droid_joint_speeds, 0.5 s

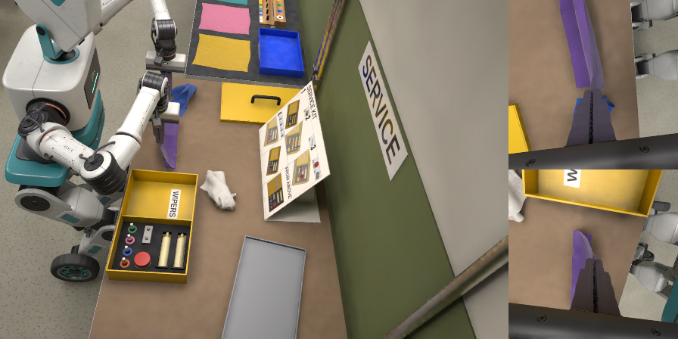R joints 113 46 -90 119 -66 89 -12, 358 -134 136, -1 14 -99, -100 6 1, 2. L joints 124 31 -103 111 -59 81 -17, 368 78 137, -1 -7 -100, -100 6 1, 2. Torso joints 238. Base. Camera 471 -1063 1131, 15 62 -77, 99 -8 13

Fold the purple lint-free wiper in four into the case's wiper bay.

[0.15, -0.17, 0.11, -0.57, 0.16, 0.33, -0.28, 1.00, 0.09, -0.19, 0.13, -0.62, 0.17, 0.37, -0.30, 1.00, 0.000, 0.000, 0.000, 0.000]
